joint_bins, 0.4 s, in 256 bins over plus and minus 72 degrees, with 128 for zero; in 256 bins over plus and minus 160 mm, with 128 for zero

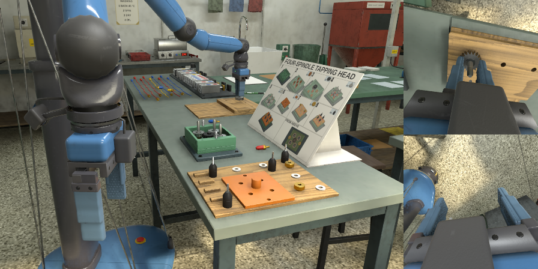R joints 70 27 79 0 -106 -70, 258 -698 156, 0 0 -100, 0 -100 0, 94. L joints 36 36 45 0 -82 -16, 528 540 57, 0 0 -100, 35 -94 0, 26. Torso joints 770. Base. Camera 412 -1112 415, -4 94 -33, 100 4 0

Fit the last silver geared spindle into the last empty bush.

128 128 128 128 128 128 255 128 128 128 128 128 128 1 128 128 128 128
